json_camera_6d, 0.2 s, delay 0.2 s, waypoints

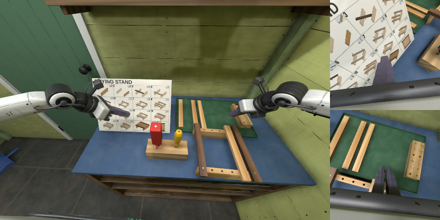R 357 21 573, -2 25 97, 100 -3 3, 6. L -192 19 552, 46 23 86, 69 51 -51, 0. Base. Head 5 45. Camera 1356, 0 -71 -71
{"right": {"position": [0.357, 0.021, 0.573], "rotation": [-0.041, -0.966, 0.254, 0.999, -0.035, 0.028], "gripper": 0.006}, "left": {"position": [-0.192, 0.019, 0.552], "rotation": [0.556, -0.828, -0.069, 0.695, 0.510, -0.507], "gripper": 0.000}, "base": [0.000, 0.000, 0.000], "head": [0.088, 0.784]}

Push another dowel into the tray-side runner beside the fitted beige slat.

{"right": {"position": [0.296, 0.070, 0.548], "rotation": [-0.081, -0.965, 0.251, 0.995, -0.066, 0.071], "gripper": 0.000}, "left": {"position": [-0.192, 0.020, 0.552], "rotation": [0.556, -0.828, -0.069, 0.695, 0.510, -0.507], "gripper": 0.000}, "base": [0.000, 0.000, 0.000], "head": [0.092, 0.775]}
